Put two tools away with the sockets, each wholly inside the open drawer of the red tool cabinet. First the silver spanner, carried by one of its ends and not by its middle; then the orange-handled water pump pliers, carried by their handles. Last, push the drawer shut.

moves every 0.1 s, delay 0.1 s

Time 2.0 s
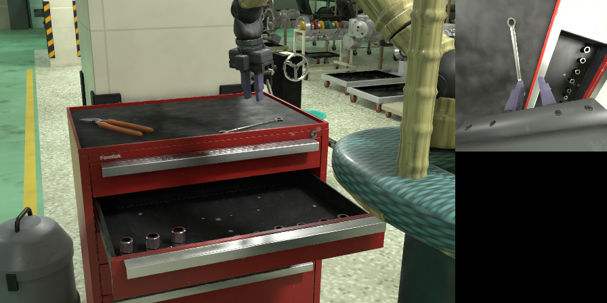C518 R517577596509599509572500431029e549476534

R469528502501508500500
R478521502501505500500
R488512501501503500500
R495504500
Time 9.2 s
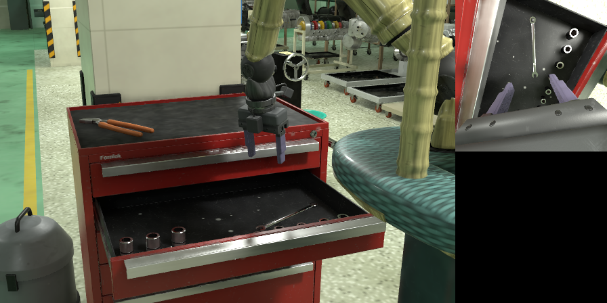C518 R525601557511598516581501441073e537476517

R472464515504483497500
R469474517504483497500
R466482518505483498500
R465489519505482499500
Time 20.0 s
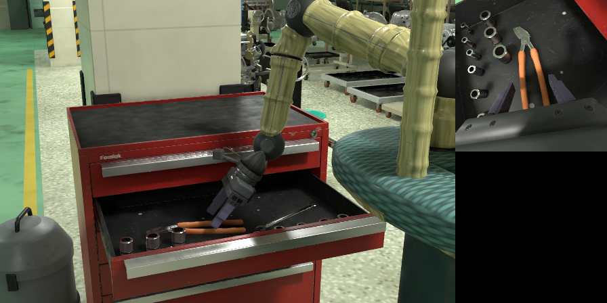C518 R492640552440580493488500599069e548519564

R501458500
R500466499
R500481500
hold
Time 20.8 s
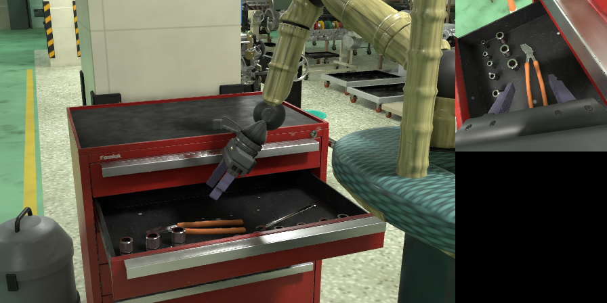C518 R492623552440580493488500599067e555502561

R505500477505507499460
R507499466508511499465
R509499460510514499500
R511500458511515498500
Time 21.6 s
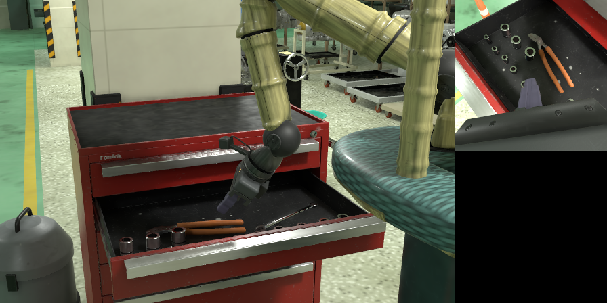C518 R499623522449580532522476595000e520499520

R513500453511516496500
R514500452511516495500
R514500452510516495500
R514508454509515495500
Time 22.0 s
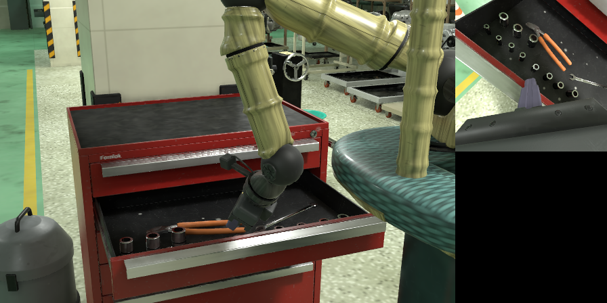C518 R504623502464576554540460582000e511502486

R513518459507513495500
R507526477504508497500
R501529497
R497520511500501499500
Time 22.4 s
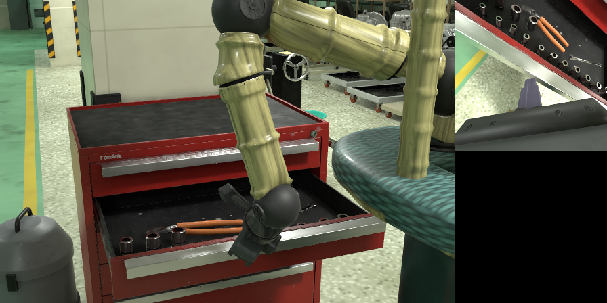C518 R508631489477572566550451571000e509511465

R494507517
R491500525500500500500
R487500537
R484500547
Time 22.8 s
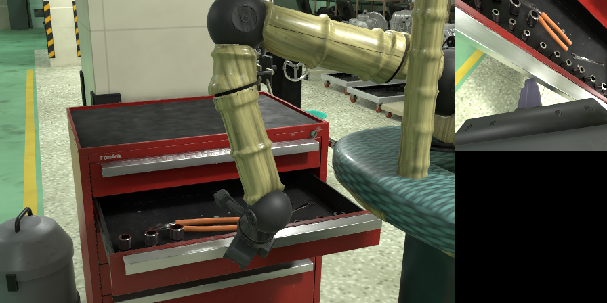C518 R506634496478572566550451571000e507515470

R482500553
R481500555
R481500554
R482499553
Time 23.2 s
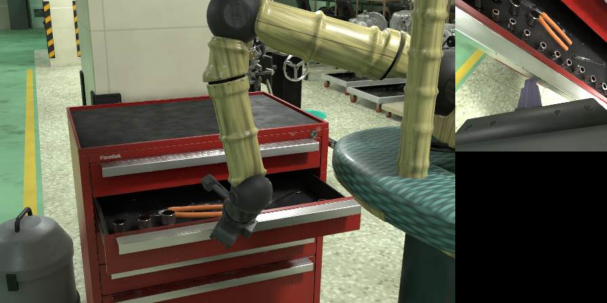C518 R498634517477572565550451572000e506514484

R482499552
R482499553
R483499552
R483499553
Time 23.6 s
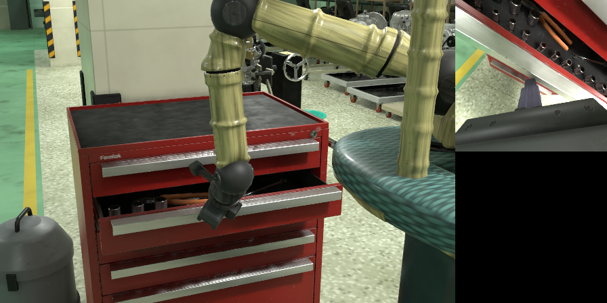C518 R492635536477572565550451572000e507513499

R483499551
R485499546
R488499537
R492499527
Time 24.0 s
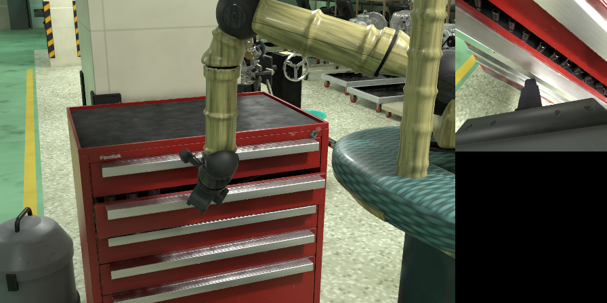C518 R484635558477572565550451572000e510515510

R494499520
R495499517
R496499515
R498499510
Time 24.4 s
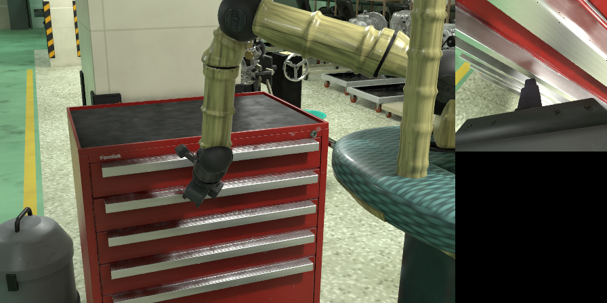C518 R481635566477572565550451572000e510516514

hold
hold
R503498496
R507495484
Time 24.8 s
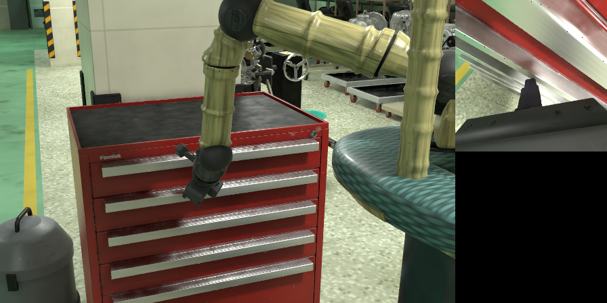C518 R481634566477573565550451572000e511516515

R511491468e500487486
R514485459
R515482457
R514481460
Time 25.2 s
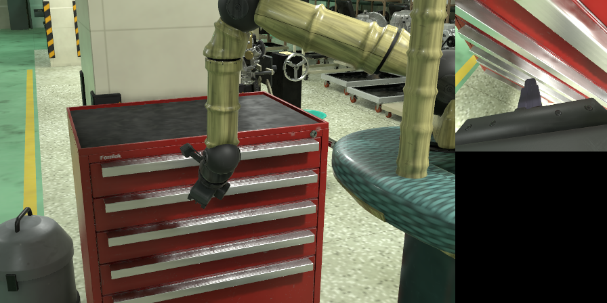C518 R486630553477572565550451571000e511511509

R512483468
R509487476
R505494487
hold
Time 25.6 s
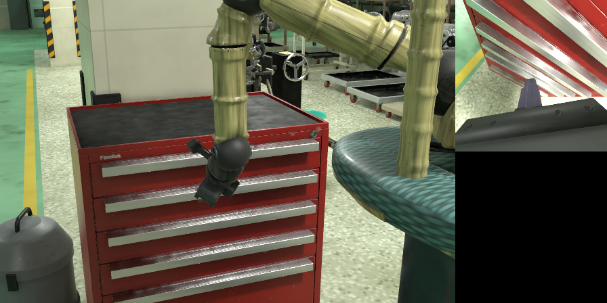C518 R491623540477572565550451571000e512503500

hold
hold
R500499500500500500540
R500499500500500500540
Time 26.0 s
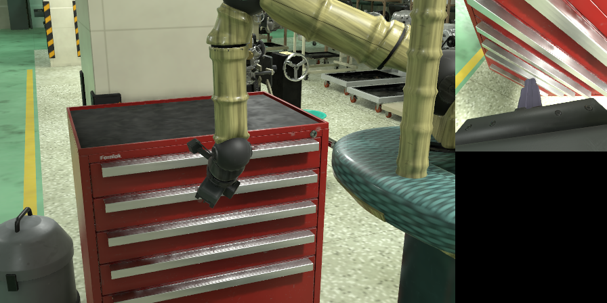C518 R491623540477572566550451571000e512503499

R500500500500500500540
R500500500500500500540
R500500500500500500540
R500499500500500500539
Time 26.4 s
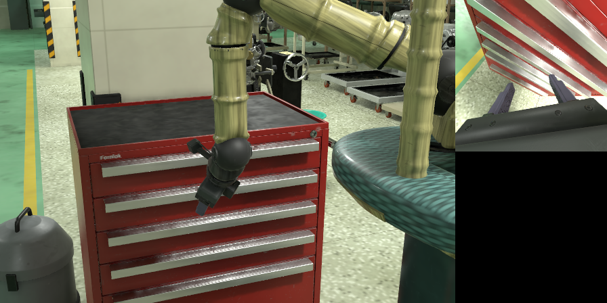C518 R491623540477572566550451571081e512503499

hold
hold
hold
hold
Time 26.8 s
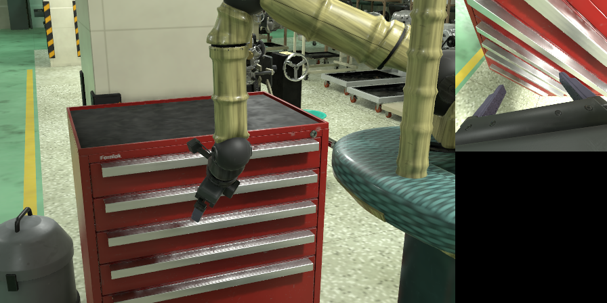C518 R491623540477572566550451571110e512502499

R500500500
hold
hold
hold
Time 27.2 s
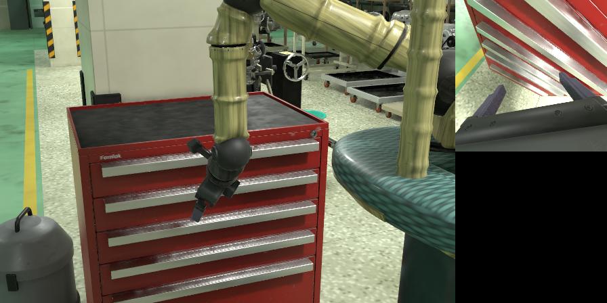C518 R491623540477572566550451571110e512502499

hold
hold
hold
hold
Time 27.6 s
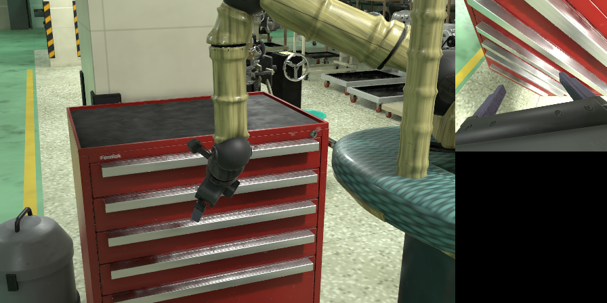C518 R491623540477572566550451571110e512502499

done
